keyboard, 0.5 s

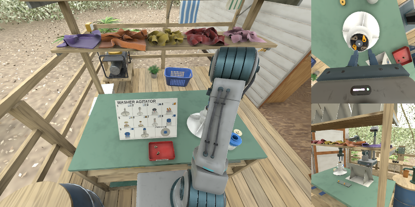R 354 567 548, -1 100 0, -42 0 -91, 30. Base. Camera 824, 0 71 70, 100 0 0

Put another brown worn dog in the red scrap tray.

> a2 f1 s2 q8
